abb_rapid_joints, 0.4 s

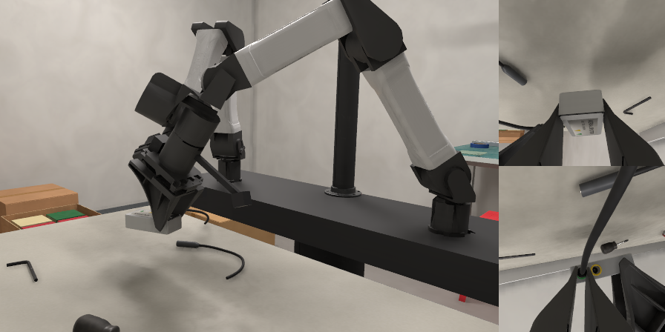R joints 26 4 144 -25 83 18, 405 -95 883, 70 47 -53, -35 88 32, 9. L joints 34 33 85 32 71 -30, 446 -7 884, 19 -53 -83, 94 35 -1, 41. Camera 844 609 1100, -68 -72 -16, -73 69 1
T_ROB_R: MoveAbsJ [26.0,3.9,144.0,-25.4,83.5,18.1], vmax, fine, tool0;
T_ROB_R: g_MoveTo 9.3;
T_ROB_L: MoveAbsJ [34.4,33.4,85.5,32.3,71.1,-30.0], vmax, fine, tool0;
T_ROB_L: g_MoveTo 41.4;

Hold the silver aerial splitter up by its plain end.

T_ROB_R: MoveAbsJ [26.0,5.7,142.6,-26.3,83.5,18.3], vmax, fine, tool0;
T_ROB_R: g_MoveTo 0.0;
T_ROB_L: g_MoveTo 31.3;
